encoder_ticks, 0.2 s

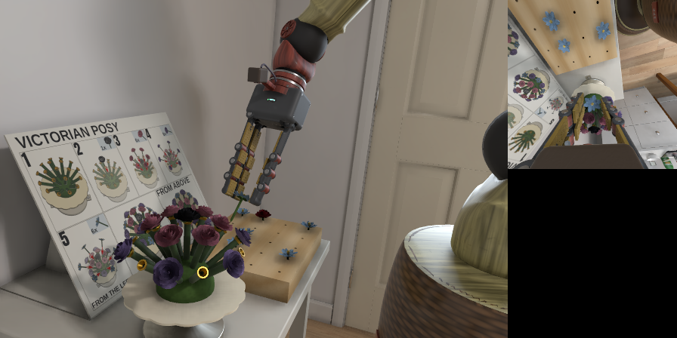R joints 17 -11 30 121 44 43 68, 452 12 193, 24 42 -88, -88 48 -1, 35. Torso joints 132. Base. Camera 368 641 390, 11 -96 -25, -99 -14 7
2236,1917,2386,3422,2549,2534,2825,35,132,0,0,2048

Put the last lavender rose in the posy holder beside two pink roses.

2237,1919,2395,3419,2571,2534,2805,31,132,0,0,2048
